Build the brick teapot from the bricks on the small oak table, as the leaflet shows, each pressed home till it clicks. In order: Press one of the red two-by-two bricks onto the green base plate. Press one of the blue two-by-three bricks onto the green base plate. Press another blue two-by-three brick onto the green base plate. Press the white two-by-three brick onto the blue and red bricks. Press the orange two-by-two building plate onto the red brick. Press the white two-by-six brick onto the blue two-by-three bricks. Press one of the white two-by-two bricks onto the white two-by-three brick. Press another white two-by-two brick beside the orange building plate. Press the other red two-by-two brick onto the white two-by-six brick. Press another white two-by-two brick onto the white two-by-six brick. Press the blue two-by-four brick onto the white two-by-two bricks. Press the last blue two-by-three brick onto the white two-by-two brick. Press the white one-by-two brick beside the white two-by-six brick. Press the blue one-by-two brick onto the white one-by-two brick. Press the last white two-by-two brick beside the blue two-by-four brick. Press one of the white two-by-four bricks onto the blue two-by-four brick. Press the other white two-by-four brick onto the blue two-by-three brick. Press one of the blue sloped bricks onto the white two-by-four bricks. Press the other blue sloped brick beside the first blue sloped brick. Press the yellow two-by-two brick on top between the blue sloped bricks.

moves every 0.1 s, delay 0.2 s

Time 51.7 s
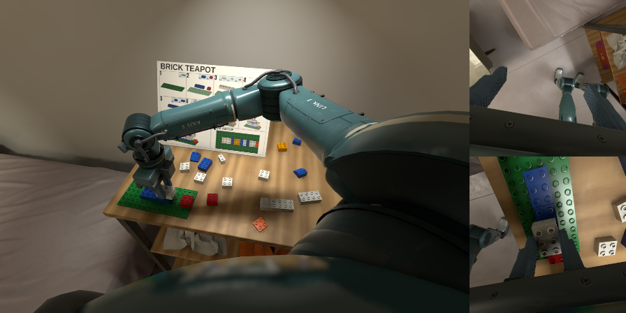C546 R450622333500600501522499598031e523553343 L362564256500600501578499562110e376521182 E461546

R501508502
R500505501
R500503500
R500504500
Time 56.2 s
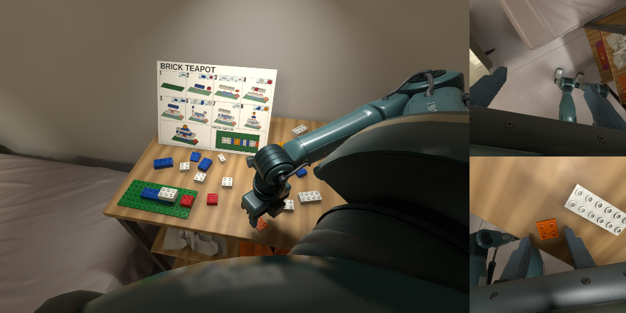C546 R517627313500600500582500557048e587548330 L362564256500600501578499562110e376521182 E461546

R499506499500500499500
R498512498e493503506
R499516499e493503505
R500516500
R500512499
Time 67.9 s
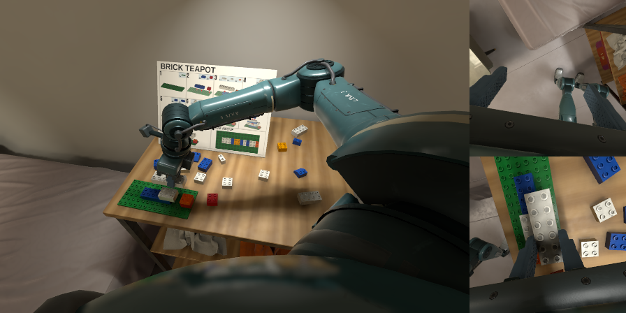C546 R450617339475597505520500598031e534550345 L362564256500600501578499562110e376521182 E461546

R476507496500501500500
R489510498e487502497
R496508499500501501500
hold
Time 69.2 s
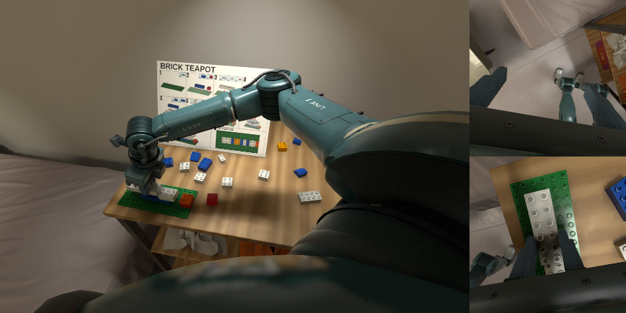C546 R436624337475597506522500598031e522554342 L362564256500600501578499562110e376521182 E461546

R501505500
R501507500
R502510500500500499500
R503515500499500498500
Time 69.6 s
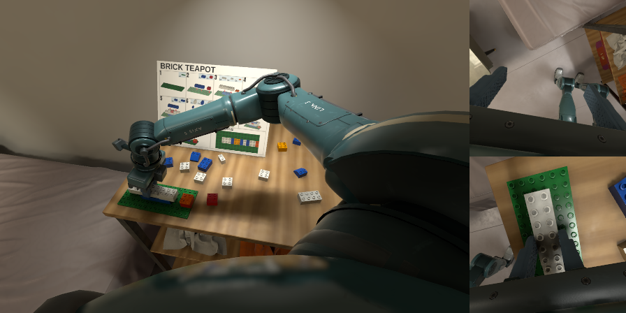C546 R437626337475597506522500598031e522555342 L362564256500600501578499562110e376521182 E461546

R504518500499500497500
R504517500
hold
hold
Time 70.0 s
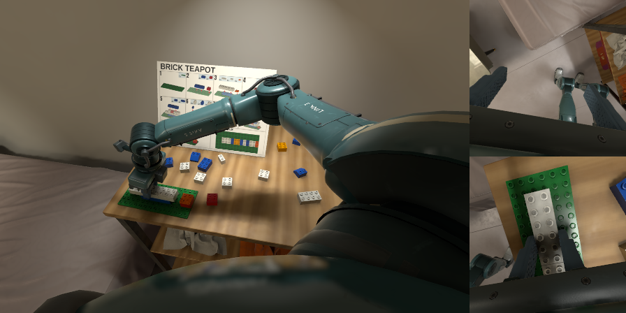C546 R436627338475597506522500598031e522555343 L362564256500600501578499562110e376521183 E461546

hold
R502508500500500499500
R501502500500500500512
R500501500
hold
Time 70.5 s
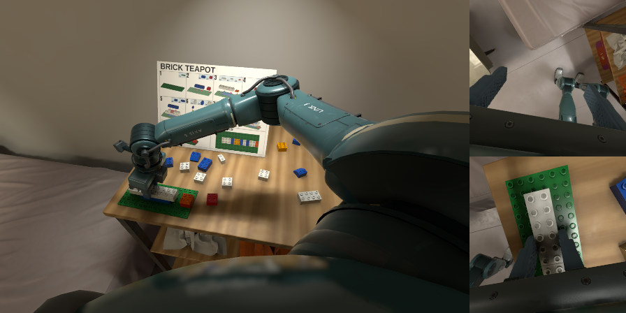C546 R437627337475597506522500598031e522555342 L362564256500600501578499562110e376521182 E461546

hold
R500497500
R501489500500500499500
R504479502
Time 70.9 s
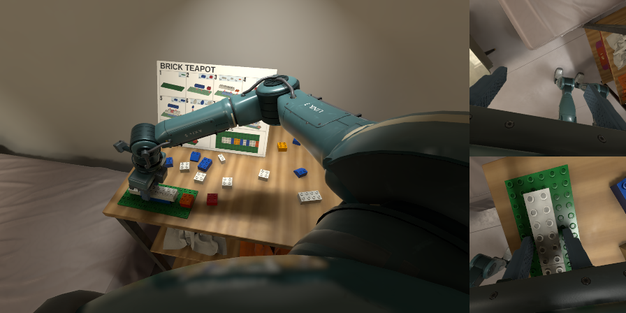C546 R437627337475597506522500598043e522555342 L362564256500600501578499562110e376521182 E461546

R516476508499502496500
R531479514498503493500
R540487519498503492500
R544495521498503492500
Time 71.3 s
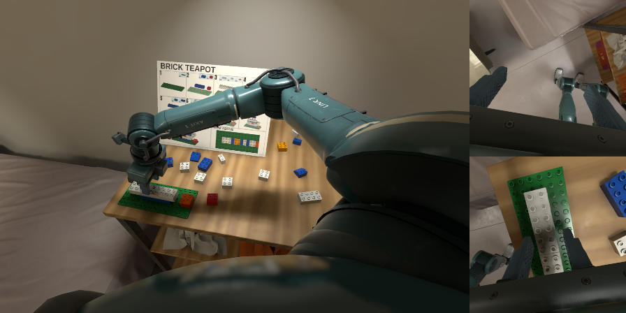C546 R442619340479598505524500597043e528550344 L362564256500600501578499562110e376521182 E461546

R545502521498503492500
R544507521498503492500e528496501
R537514517498503493500e520499500
R528519512498502494500e510501500
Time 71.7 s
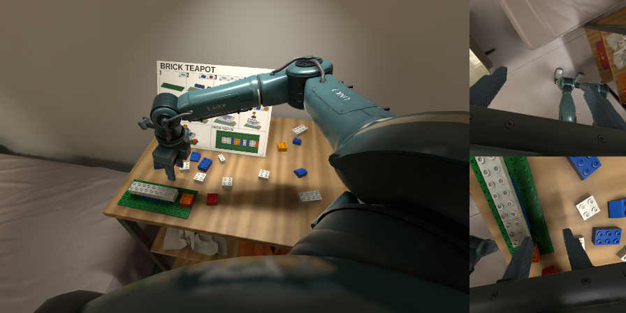C546 R464618349493600503528500596043e541548346 L362564256500600501578499562110e376521182 E461546

R516519507498501495500e504507499
R506516504499501497500e498507499
R501511500
hold
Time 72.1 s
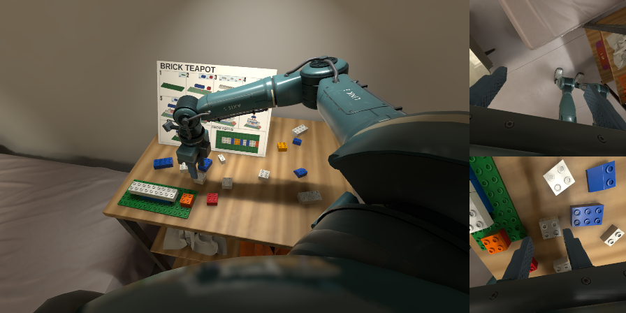C546 R472625353499600500531501595043e543550345 L362564256500600501578499562110e376521182 E461546

R500500500
hold
hold
R499502501
R499504501500500499500
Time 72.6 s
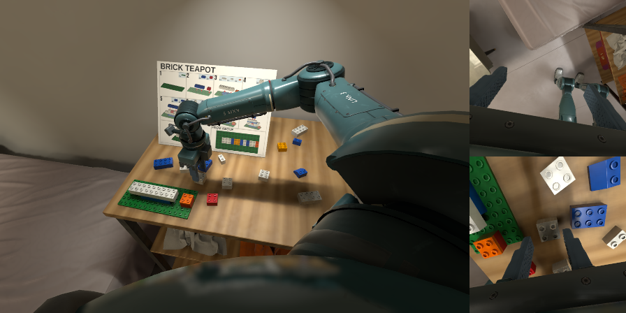C546 R472627353500600500531500595043e543550345 L362564256500600501578499562110e376521182 E461546

R499508501
R499510500
R500511500
R500511500
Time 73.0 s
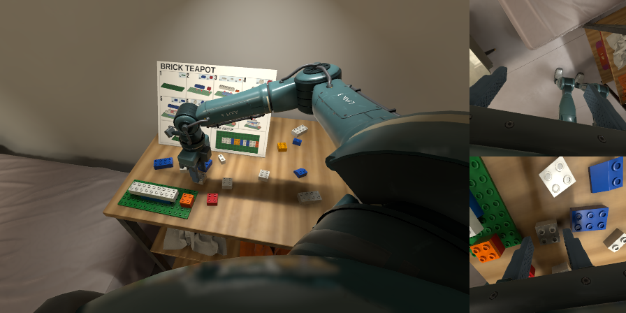C546 R472631353501600500531500595043e541551345 L362564256500600501578499562110e376521182 E461546

R500509500
R500505500
R500502500
hold
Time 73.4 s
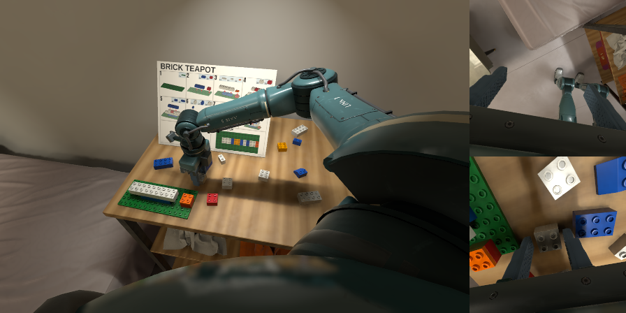C546 R472634353501600500531500595043e541553345 L362564256500600501578499562110e376521182 E461546

R499500500500501500460
R499500500500501500460
R500500500500500500460
R500500500500500500466
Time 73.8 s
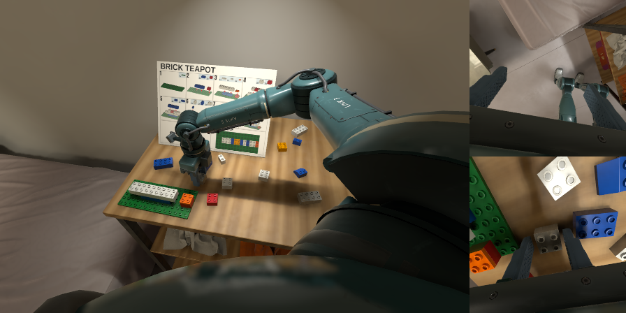C546 R471634353501600500532500595034e541553345 L362564256500600501578499562110e376521182 E461546

hold
hold
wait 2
R500488500500499500500
R497476497
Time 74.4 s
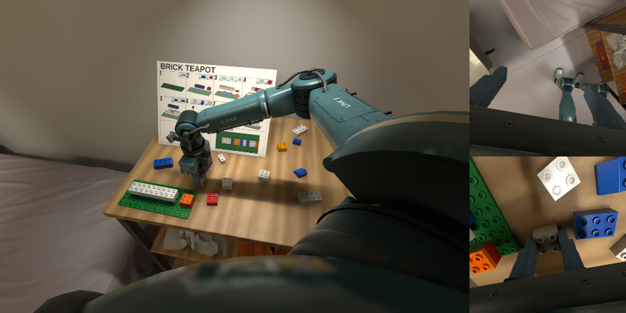C546 R471634353501600500532500595031e541553345 L362564256500600501578499562110e376521182 E461546

R487470489500498500500
R477471479500497500500
R469475473500497500500
R465481470500497500500
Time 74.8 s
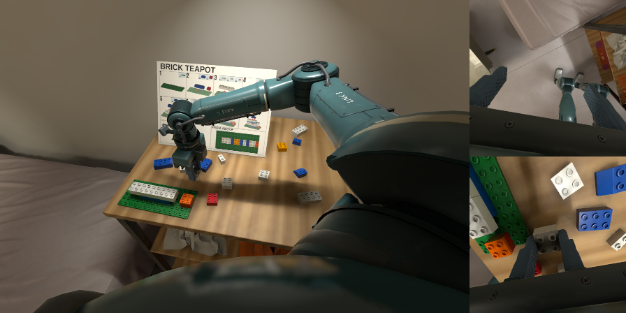C546 R466622348501600500529500596031e538549345 L362564256500600501578499562110e376521182 E461546

R467489471500497500500
R471494475500497500500
R481503484
R491511493500499500500
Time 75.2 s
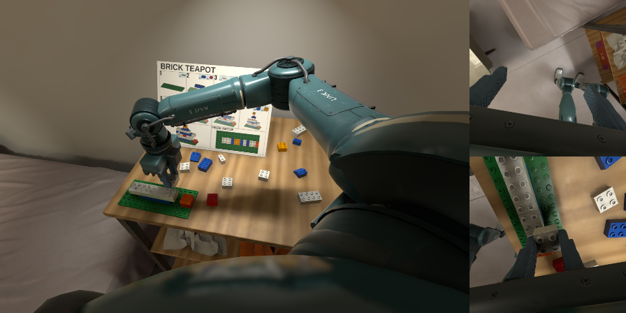C546 R451616336501600500524500597031e524548344 L362564256500600501578499562110e376521182 E461546

R498510498
hold
hold
hold
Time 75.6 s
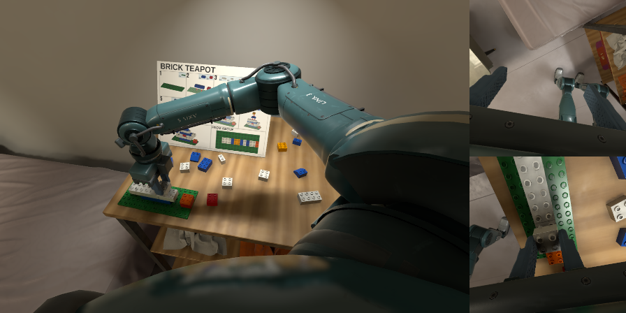C546 R449619334501600500523500597031e521549343 L362564256500600501578499562110e376521182 E461546

R500502500
R499504500500499501500
R499505500
R500505500500500500500
R500504500
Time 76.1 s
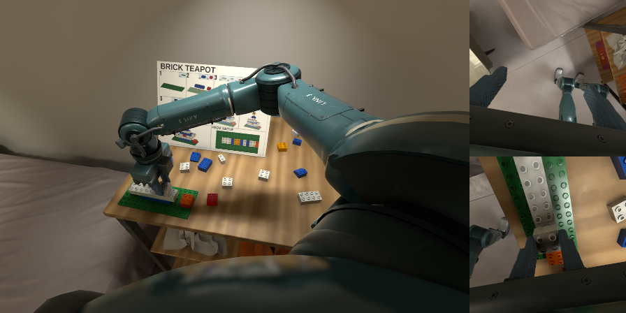C546 R449621334500600500523500597031e521550343 L362564256500600501578499562110e376521182 E461546

R500504500
R501506500
R502509500500500499500
R502512500
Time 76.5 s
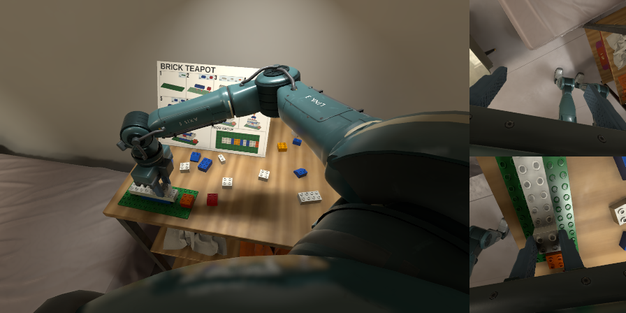C546 R449622334500600500523500597031e521551343 L362564256500600501578499562110e376521182 E461546

R503513500499500498500
R503512500
hold
hold
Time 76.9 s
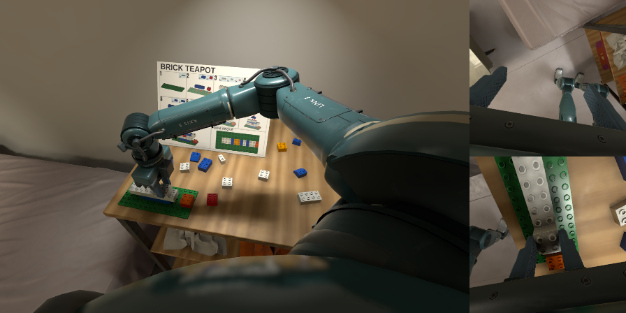C546 R449623335500600500523500597031e521551343 L362564256500600501578499562110e376521183 E461546

R502507500500500499500
R501502500500500500512
R501501500e501495501
Re498497500
hold
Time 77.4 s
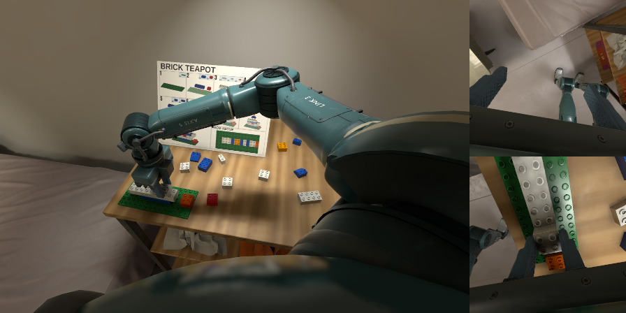C546 R449623334500600500523500597041e521551343 L362564256500600501578499562110e376521182 E461546

R500498500
R503489499
R510481498500498500500
R528485498500497500500
